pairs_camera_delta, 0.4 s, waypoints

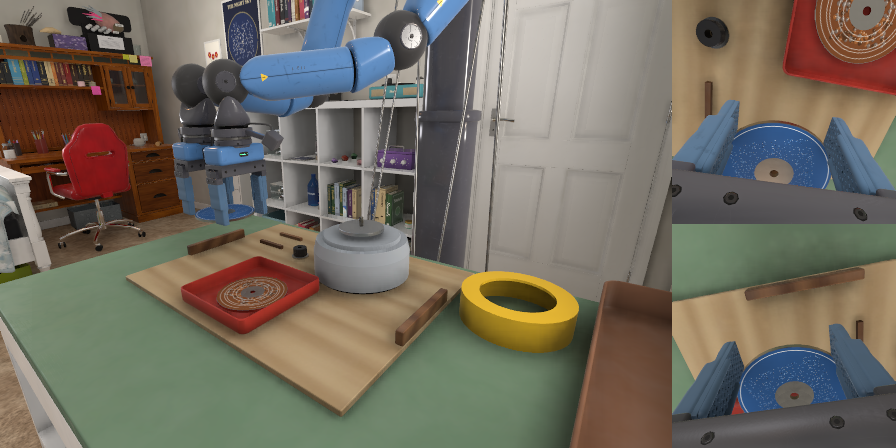R -259 -42 726, 1 95 32, 63 -25 74, 77. L -174 -22 662, 4 95 30, -63 26 -74, 76. Base. Camera 295, -2 -95 -31

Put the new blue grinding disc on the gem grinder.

R: position x=+3 y=+1 z=-3 rotation rx=-0.9 ry=-0.3 rz=-0.9 grip=-1 | L: position x=-4 y=-2 z=+2 rotation rx=+0.4 ry=-0.6 rz=+1.0 grip=-1 | base forward=+0 left=+0 turn_left=+0.0
